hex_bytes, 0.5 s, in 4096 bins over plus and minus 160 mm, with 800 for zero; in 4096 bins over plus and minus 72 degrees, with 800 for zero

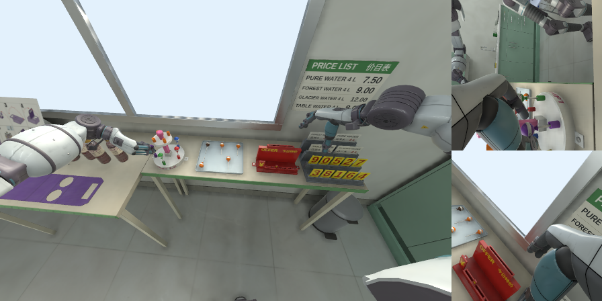R 360 415 457, -3 99 10, -30 -10 95, 119, tips 21 -14 152, 30 130 154, 6 130 154. L -399 569 541, 48 69 55, -76 1 65, 20, tips 22 -30 153, 23 -87 154, 9 -53 88. Base. Camera 679, 0 74 68, 100 0 0

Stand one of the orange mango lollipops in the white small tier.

80080080080080080000080080080080080080080080080077E7865D17EF81E7F8D308008008008008008008007FB824800800800
